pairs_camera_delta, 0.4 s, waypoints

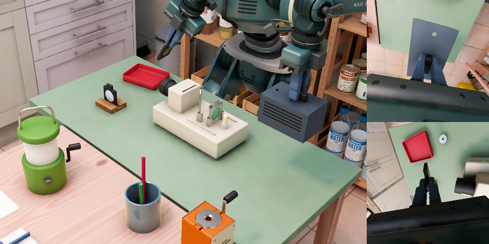R -35 -236 1500, -41 57 71, 70 69 -15, 7. L 256 -66 1158, -3 83 56, 69 -38 61, 14. Base. Camera 854, 3 -83 -56

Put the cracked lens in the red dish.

R: position x=-54 y=+23 z=+131 rotation rx=+10.4 ry=-11.9 rz=+9.6 grip=-3 | L: position x=+0 y=-1 z=+0 grip=-5 | base forward=+0 left=+0 turn_left=+0.0
